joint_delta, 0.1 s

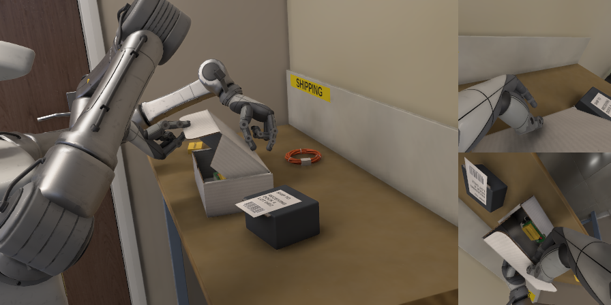R joints 134 13 -94 101 -109 91 120, 526 127 182, 98 -9 19, 18 -9 -98, 0, tips 17 40 134, 19 53 135, 7 49 67, -11 47 60. L joints 72 43 -42 68 -79 73 -161, 689 53 116, -39 -49 -78, -87 48 12, 10, tips 16 -33 134, 16 -73 136, 7 -47 80, -11 -44 71. Torso joints 550. Base. Camera -45 -881 506, 53 78 -32, 81 -59 -9

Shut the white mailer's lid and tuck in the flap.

R478494494504477505509501t503523491i503481491m500500500r500499500 L499500500502500499501508t498509501i500500500m500500500r500500500 B500500500
